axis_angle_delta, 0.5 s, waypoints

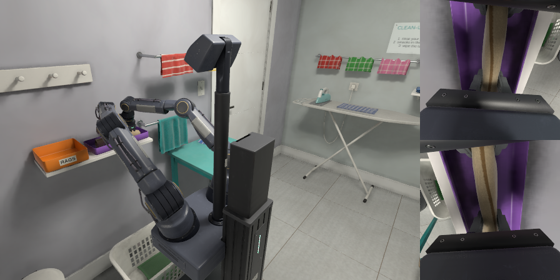R 692 -21 263, 39 -1 -92, 92 -2 39, 28. L 695 97 262, 39 -1 -92, -92 2 -39, 30. Base. Camera -503 616 796, 60 -70 -40, -76 -65 1

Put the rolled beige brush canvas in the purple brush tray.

right position: -0.1 0.1 -0.2; rotation: 0.02 1.00 0.06 4.5; gripper: 2.4
left position: -0.1 0.0 -0.3; rotation: 0.02 1.00 0.02 4.4; gripper: 2.6
base: 0.0 0.0 0.0
